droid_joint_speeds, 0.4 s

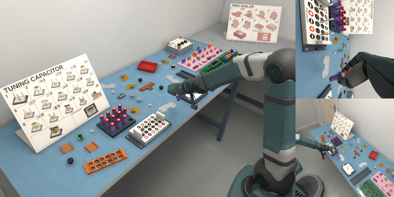R joints 30 11 124 -7 -55, 523 -291 125, 12 -64 -76, 98 19 0, 6, tips 15 31 125, 15 61 126, 6 44 72. Torso joints 564. Base. Camera 183 582 797, 40 -69 -60, -85 -52 3

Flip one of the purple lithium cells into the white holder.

[-0.10, -0.07, -0.32, 0.71, 0.57, 0.97, 0.000, 0.000, 0.000, 0.000, 0.000, 0.000, 0.000, 0.000, 0.000, 0.000, 0.000, 0.000, 0.000]
